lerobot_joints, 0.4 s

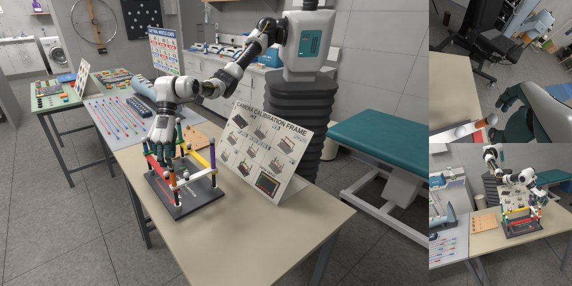R joints 47 35 59 32 -73 -13, 597 -529 1046, 0 0 -100, 100 -8 0, 36, tips 15 21 124, 23 73 125, 6 72 125, -10 40 62, -22 39 56. Torso joints 449. Base. Camera 1192 -326 1466, -85 -9 -52, -8 100 -4
{"j1.pos": 46.5, "j2.pos": 34.5, "j3.pos": 59.4, "j4.pos": 32.4, "j5.pos": -73.2, "j6.pos": -13.0, "grip.pos": 38, "thumb_x.pos": 15.2, "thumb_y.pos": 21.2, "thumb_z.pos": 124.5, "index_x.pos": 23.3, "index_y.pos": 72.7, "index_z.pos": 125.3, "middle_x.pos": 5.8, "middle_y.pos": 72.3, "middle_z.pos": 124.7, "ring_x.pos": -9.6, "ring_y.pos": 40.1, "ring_z.pos": 61.9, "little_x.pos": -21.8, "little_y.pos": 39.2, "little_z.pos": 55.9, "t1.pos": 449.1, "forward.pos": 0.0, "left.pos": 0.0, "turn_left.pos": 0.0}

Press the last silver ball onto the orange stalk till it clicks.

{"j1.pos": 31.0, "j2.pos": 42.9, "j3.pos": 87.4, "j4.pos": 37.6, "j5.pos": -76.5, "j6.pos": 1.3, "grip.pos": 38, "thumb_x.pos": 15.4, "thumb_y.pos": 21.5, "thumb_z.pos": 124.6, "index_x.pos": 23.3, "index_y.pos": 72.8, "index_z.pos": 125.2, "middle_x.pos": 5.4, "middle_y.pos": 72.3, "middle_z.pos": 124.8, "ring_x.pos": -9.6, "ring_y.pos": 40.1, "ring_z.pos": 64.6, "little_x.pos": -21.2, "little_y.pos": 39.1, "little_z.pos": 58.9, "t1.pos": 449.1, "forward.pos": -0.1, "left.pos": 0.0, "turn_left.pos": 0.0}
